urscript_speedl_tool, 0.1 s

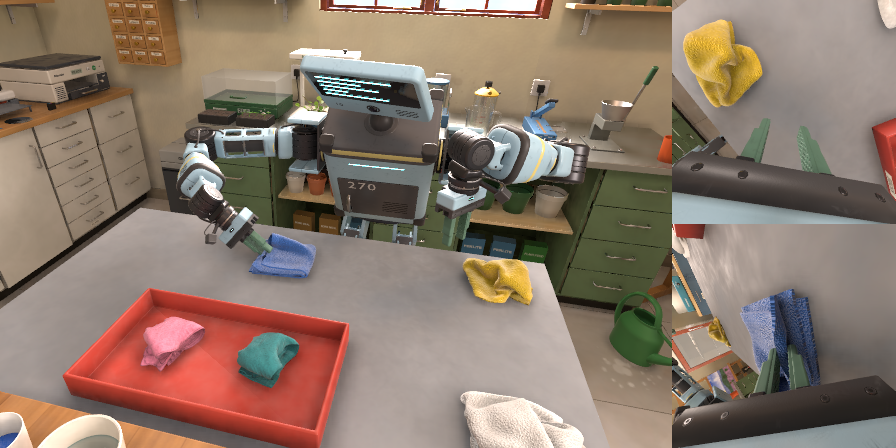R -183 644 954, 75 64 -16, -63 77 13, 13. L 280 492 799, 1 100 0, -80 0 -60, 39. Base. Camera 1476, 1 50 86, 100 -2 0

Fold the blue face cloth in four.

speedl(in_tool([-0.011, -0.007, -0.013, 0.00, 0.00, 0.00]), a=5) # right
rq_move(193) # right
speedl(in_tool([0.000, 0.000, 0.000, 0.00, 0.00, 0.00]), a=5) # left
rq_move(165) # left
set_base([0.000, 0.000, 0.00])
